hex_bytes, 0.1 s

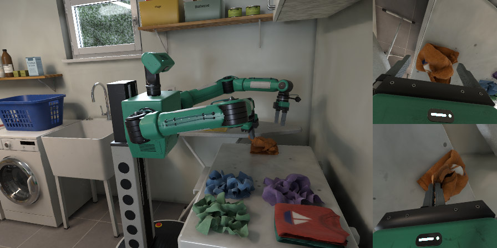R 337 457 1339, 25 92 32, 62 -40 68, 3. L 509 408 1415, -17 98 -13, -5 -14 -99, 110. Base. Camera 551, -2 26 97, 100 6 0

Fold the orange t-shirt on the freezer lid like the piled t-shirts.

7F47BA7F1793822762FFF800800800800800800010800800800
